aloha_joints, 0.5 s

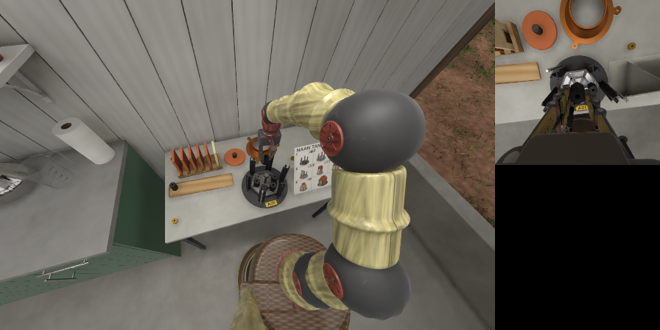R joints -13 4 30 97 0 49 1, 533 115 243, -1 0 -100, 19 -98 0, 31. Torso joints 186. Base. Camera 46 195 924, 54 1 -84, 3 -100 0
[-0.220, 0.064, 0.529, 1.693, 0.008, 0.858, 0.026, 0.24, 0.186, 0.000, 0.000, 0.000]

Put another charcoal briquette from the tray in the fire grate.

[-0.174, 0.171, 0.626, 1.690, -0.006, 0.659, -0.111, 0.19, 0.186, 0.000, 0.000, 0.000]
